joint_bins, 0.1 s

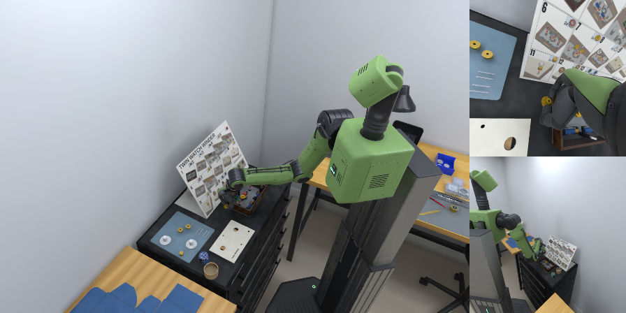R joints 2 19 97 -91 68, 426 -309 947, -11 27 -96, 38 -88 -29, 10, tips 18 30 107, 18 63 108, 6 45 63, -10 43 56. Torso joints 926. Base. Camera 629 695 2147, -17 -74 -66, -98 21 2

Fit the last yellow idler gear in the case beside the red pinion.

124 132 132 123 141 0 128 128 128 128 128 128 128 128 128 128 128 128 128 128 128 128
